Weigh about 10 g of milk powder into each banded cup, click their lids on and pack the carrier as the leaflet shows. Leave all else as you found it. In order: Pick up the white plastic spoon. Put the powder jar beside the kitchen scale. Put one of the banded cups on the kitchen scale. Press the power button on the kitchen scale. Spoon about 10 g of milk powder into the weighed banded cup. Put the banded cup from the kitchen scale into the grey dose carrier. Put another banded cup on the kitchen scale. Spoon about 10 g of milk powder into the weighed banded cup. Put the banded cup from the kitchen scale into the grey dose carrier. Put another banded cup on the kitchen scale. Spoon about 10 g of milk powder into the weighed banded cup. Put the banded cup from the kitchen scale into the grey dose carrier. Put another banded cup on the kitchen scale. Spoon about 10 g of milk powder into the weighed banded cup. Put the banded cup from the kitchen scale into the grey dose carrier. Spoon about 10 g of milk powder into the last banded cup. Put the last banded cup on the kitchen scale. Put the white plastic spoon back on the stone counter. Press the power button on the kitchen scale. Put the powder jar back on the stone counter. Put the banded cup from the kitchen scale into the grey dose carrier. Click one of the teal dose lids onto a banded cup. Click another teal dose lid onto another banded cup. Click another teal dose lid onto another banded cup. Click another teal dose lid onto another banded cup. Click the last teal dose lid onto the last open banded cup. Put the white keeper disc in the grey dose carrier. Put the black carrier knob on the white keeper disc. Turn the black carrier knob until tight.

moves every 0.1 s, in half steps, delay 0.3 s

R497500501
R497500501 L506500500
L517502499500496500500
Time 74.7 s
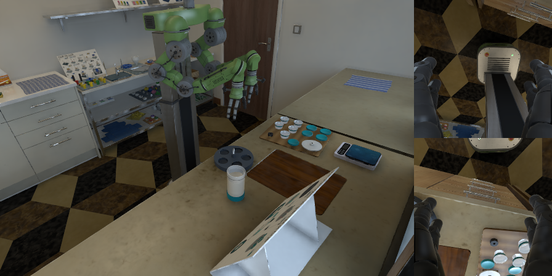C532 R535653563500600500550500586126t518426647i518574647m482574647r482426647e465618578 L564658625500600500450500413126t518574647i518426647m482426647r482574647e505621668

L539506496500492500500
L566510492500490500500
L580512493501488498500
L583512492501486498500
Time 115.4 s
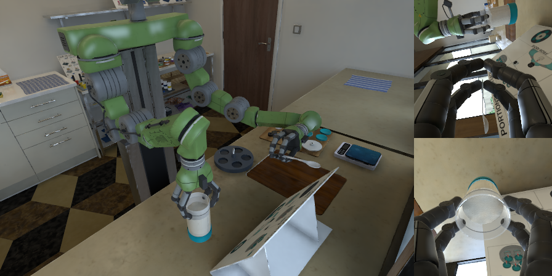C532 R485629371500600500584500554055t519465647i518536646m482535646r482464647e437593426 L552620415433504426519598489000t518507646i518494646m482493646r482507646e527618501

B500505504
B500514511
R503496505 B499525519
B499535526
B499543533
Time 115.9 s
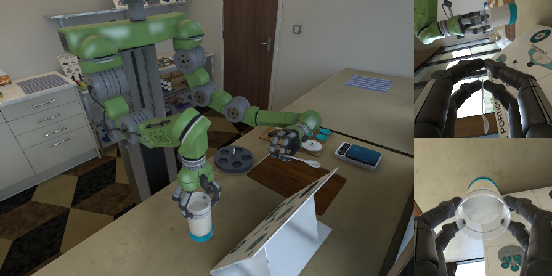C532 R488629373501600500584499555055t519465647i518536646m482535646r482464647e440593428 L554620418434505425520598489000t518507646i518494646m482493646r482507646e528618504

B498550538
B497555542
B497558545
B497559546
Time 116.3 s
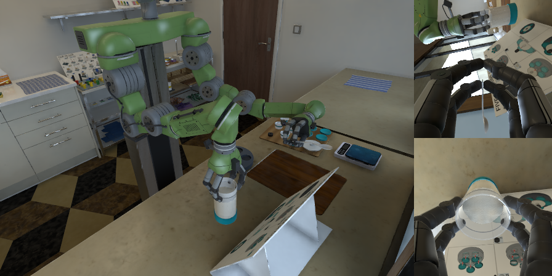C532 R514629393500600500578500563055t519465647i518536646m482535646r482464647e460593443 L575620444442504419520598491000t518507646i518494646m482493646r482507646e541618527

Rt499520495i501468491m501469491r501531491 B497559545
B497557544
Ri501468491m501469491r501531491 B498553541
Ri501468491m501469491r501531491 B498548537
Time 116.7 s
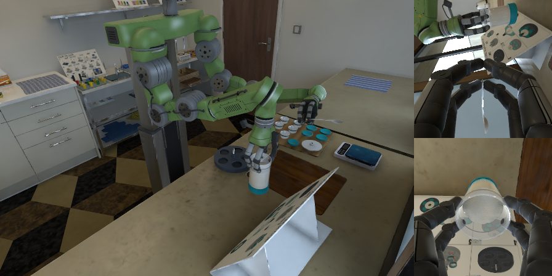C532 R546629426500600500569500573055t519465647i518536646m482535646r482464647e486593467 L600620484453504412521598494000t518507646i518494646m482493646r482507646e554619561

Ri501468491m501469491r501531491 B498540531
Ri501468491m501469491r501531491 B499531524
Ri501468491m501469491r501531491 B500522517
Ri501468491m501469491r501531491 B500512509
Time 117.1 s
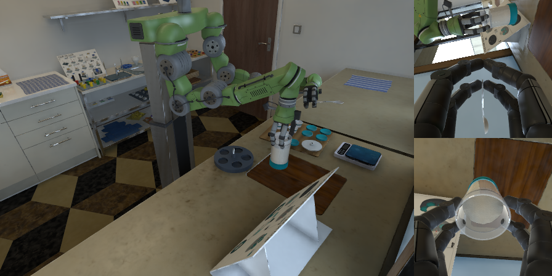C532 R570629456500600499560501580055t518465647i518536646m482535646r482464647e504593489 L616620520463504407521598496000t518507646i518494646m482493646r482507646e562619591

Ri501468491m501469491r501531491 B502506505
Ri501468491m501469491r501531491 B507509509
Ri501468491m501469491r501531491 B511514514
R506498508500500500500i501468491m501469492r501531491 B510512512
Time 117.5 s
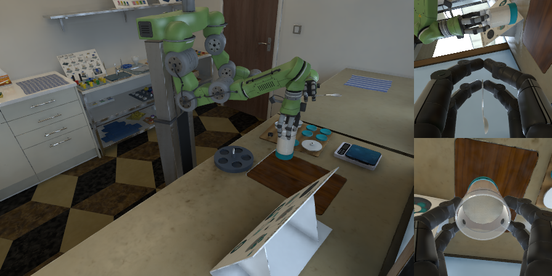C532 R576629465500600500557500582055t518465647i518536646m482535646r482464647e510593496 L620620531467504406522598497000t518507646i518494646m482493646r482507646e564619600

Ri501468491m501469492r501531491
R497494508i501468491m501469491r501531491
Ri501468491m501469491r501531491 B500501501
Ri501468491m501469491r501531491 B500501501
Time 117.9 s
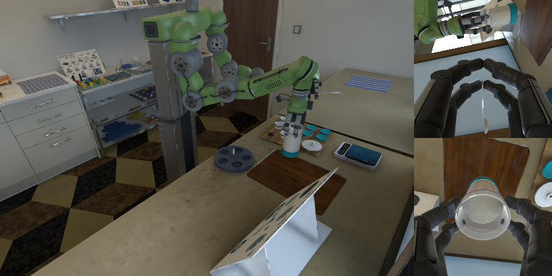C532 R586629471500600500555500584055t518465647i518536646m482535646r482464647e517593500 L628621539470504405521598497000t518507646i518494646m482493646r482507646e568618605

Ri501468491m501469491r501531491 B501501501
Ri501468491m501469491r501531491 B502502502
Ri501468491m501469491r501531491 B503503504
R504498506i501468491m501469491r501531491 B503504504
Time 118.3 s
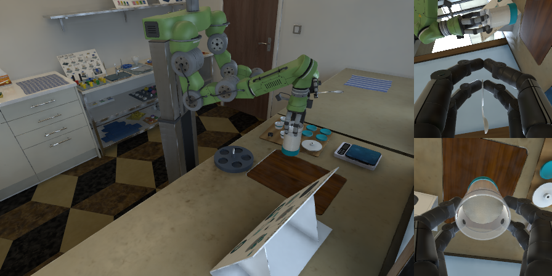C532 R583629471501600500555499584055t518465647i518536646m482535646r482464647e518593501 L625619538470505405522597498000t518507646i518494646m482493646r482507646e568619606

Ri501468491m501469491r501531491 B503505504
Ri501468491m501469491r501531491 B503505504
Ri501468491m501469491r501531491 B503504504
Ri501468491m501469491r501531491 B504504505
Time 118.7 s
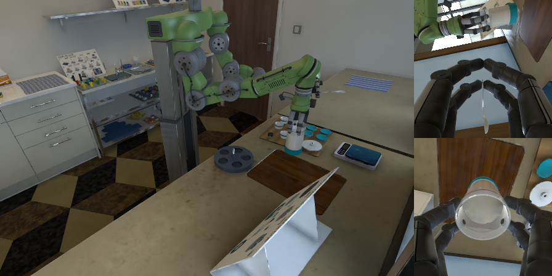C532 R588629474500600500553500585055t518465647i518536646m482535646r482464647e520593502 L630620541471504404522598498000t518507646i518494646m482493646r482507646e570618608

Ri501468491m501469491r501531491 B504506506
Ri501468491m501469491r501531491 B505506506
Ri501468491m501469491r501531491 B505506506
Ri501468491m501469491r501531491 B505507507
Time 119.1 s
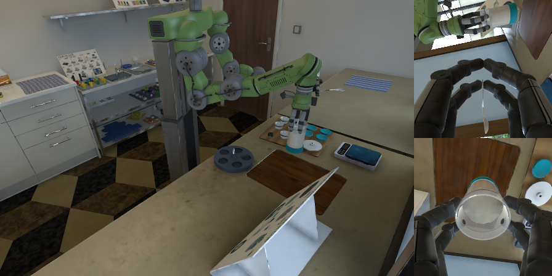C532 R591629476501600500552500585055t518465647i518536646m482535646r482464647e524593504 L631619545472505404522597498000t518507646i518494646m482493646r482507646e571618611

Ri501468491m501469491r501531491 B505507507
Ri501468491m501469491r501531491 B506507507
Ri501468491m501469491r501531491 B506508507
Ri501468491m501469491r501531491 B506508508
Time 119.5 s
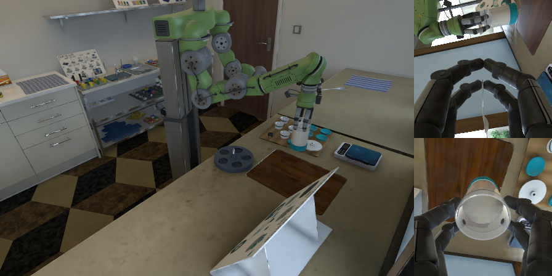C532 R597629481500600500550500586055t518465647i518536646m482535646r482464647e528593507 L635620550474504403522598499000t518507646i518494646m482493646r482507646e574619615

Ri501468491m501469491r501531491 B506508508
Ri501468491m501469491r501531491 B506508508
Ri501468491m501469491r501531491 B506508508
Ri501468491m501469491r501531491 B507508509
